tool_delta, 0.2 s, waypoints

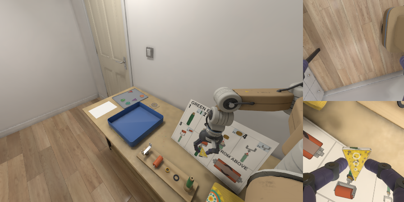R 260 530 319, 1 100 0, -96 1 27, 23, tips 0 -16 146, 0 23 147. L -592 337 -292, 0 100 0, 87 0 50, 126, tips 0 75 146, 0 -74 147. Base. Head -30 35. Camera 676, 0 58 82, 100 0 0

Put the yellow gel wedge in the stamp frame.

R501499500500500500485t500504499i500494499 L498500500 B450490495
